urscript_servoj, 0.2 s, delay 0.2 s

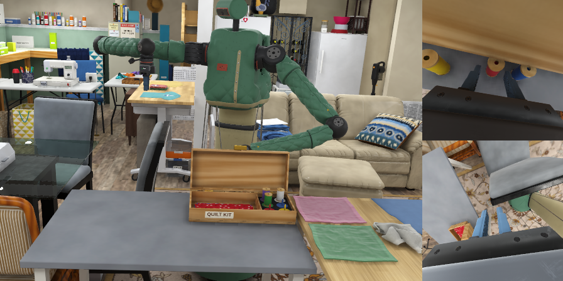R joints 98 73 -91 133 -84 93 -42, 556 -338 473, 0 0 -100, -98 -21 0, 20. L joints 36 49 -77 114 -2 -77 95, 670 243 38, 68 23 -69, 32 -95 0, 51. Torso joints 871. Base. Camera 2553 593 836, -92 -26 -28, -29 96 5
servoj([1.7107, 1.2714, -1.5893, 2.3129, -1.4707, 1.6252, -0.7371]) # right
rq_move(209) # right
servoj([0.6210, 0.8512, -1.3512, 1.9848, -0.0293, -1.3498, 1.6657]) # left
rq_move(137) # left
set_torso([0.871])
set_base([0.000, 0.000, 0.0000])

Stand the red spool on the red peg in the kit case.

servoj([0.6270, 0.8485, -1.3439, 1.9666, -0.0194, -1.3341, 1.6566]) # left
set_base([0.000, 0.000, 0.0002])
